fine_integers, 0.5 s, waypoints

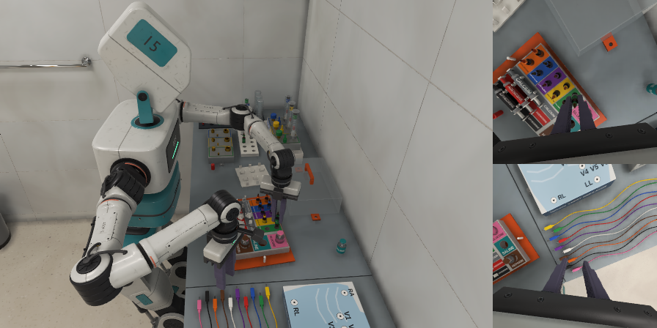R 341 -379 168, 0 0 -100, -43 -90 0, 39. L 502 -46 80, 0 1 -100, 96 -28 0, 15. Base. Camera 398 -1009 994, -1 82 -58, 100 3 2
34069,-37902,16792,30642,-6881,-32,3877,50190,-4642,7976,-25128,-18802,-113,1500,0,0,0

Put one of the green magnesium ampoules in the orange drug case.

34082,-37832,16811,30645,-6884,-30,3877,50203,-4636,7220,-25128,-18800,-106,1180,-9,-2,-2
